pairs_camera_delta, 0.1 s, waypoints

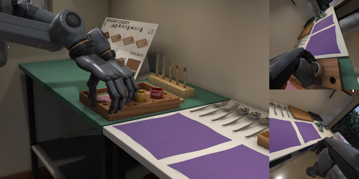R -75 37 944, -1 96 28, 88 15 -45, 55, tips 16 11 124, 27 82 125, 6 83 125, -16 83 121. L -49 25 1296, 0 95 30, -91 -12 38, 53, tips 17 -12 124, 27 -80 125, 6 -81 125, -13 -42 59. Base. Camera 1264, 2 -96 -29

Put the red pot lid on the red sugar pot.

R: position x=+1 y=+0 z=+1 grip=-1 thumb thumb_x=+0 thumb_y=+0 thumb_z=+0 index index_x=+0 index_y=+0 index_z=+0 middle middle_x=+0 middle_y=+0 middle_z=+0 ring ring_x=+0 ring_y=+0 ring_z=+0 | L: position x=+0 y=+0 z=+0 rotation rx=-0.6 ry=-0.1 rz=+0.4 grip=+1 thumb thumb_x=+0 thumb_y=+0 thumb_z=+0 index index_x=+0 index_y=-1 index_z=+0 middle middle_x=+0 middle_y=-1 middle_z=+0 ring ring_x=+0 ring_y=+2 ring_z=+5 | base forward=+0 left=+0 turn_left=+0.0
